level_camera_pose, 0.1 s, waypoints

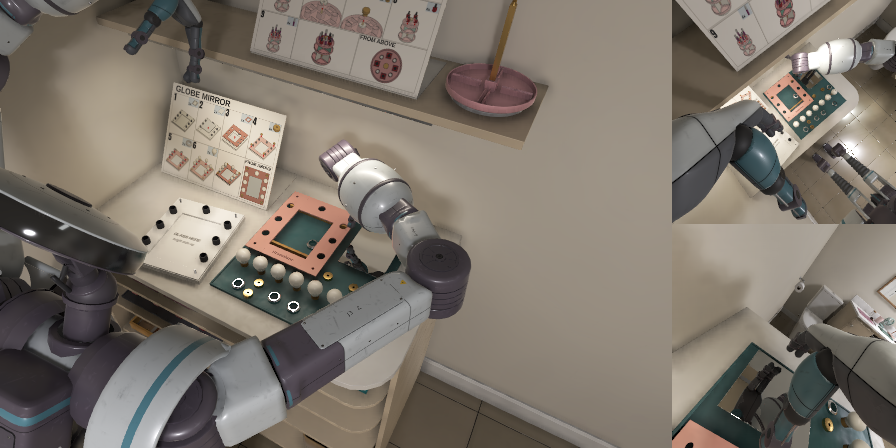R 143 938 915, 0 100 -3, 91 -1 -41, 119, tips 21 -22 147, 30 139 149, 6 139 150. L -325 429 881, -28 74 -61, -54 -65 -53, 119, tips 21 14 152, 30 -130 154, 6 -130 154. Base. Camera 1017, 2 70 71, 100 -3 0
R536734479500600497591499459119t500500500i500500500m500500500 L419607470472574439446435447119t500500500i500500500m500500500 B500500500

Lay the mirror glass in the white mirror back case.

R536735479500600497591499459119i500500499m500501500 L419607470473574438446435446119
